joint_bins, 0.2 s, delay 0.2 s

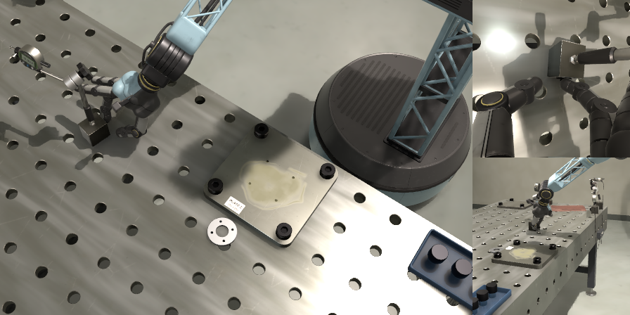R joints -58 71 20 58 -62 31 114, 506 913 52, 39 39 -83, 92 -17 35, 27, tips 0 -26 176, 30 122 159, 0 24 178, -30 122 159. Torso joints 562. Camera -181 1419 1298, 27 -42 -87, -82 -58 3

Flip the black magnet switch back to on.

128 128 128 128 128 128 128 19 128 128 128 128 128 128 128 128 128 128 128 128 128
